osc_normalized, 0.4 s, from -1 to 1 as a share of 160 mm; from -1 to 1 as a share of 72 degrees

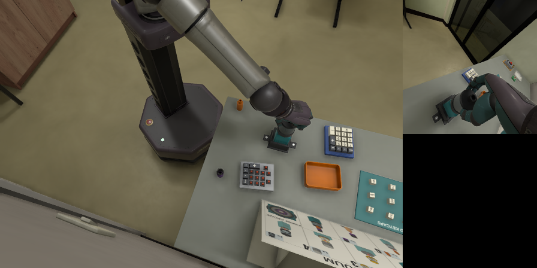R 619 106 154, -2 1 -100, 45 89 0, 45, tips 15 18 124, 24 77 125, 6 78 125, -10 41 56, -22 41 51. Base. Camera 803 -312 891, -39 21 -89, 60 80 -7

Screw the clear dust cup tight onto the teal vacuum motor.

[-0.007, -0.001, -0.008, 0.002, 0.004, -0.519, 0.38, 0.000, 0.000, 0.000, 0.000, 0.000, 0.000, 0.000, 0.000, 0.000, 0.000, 0.011, -0.003, 0.000, 0.000, 0.000, 0.000, 0.000, 0.000]
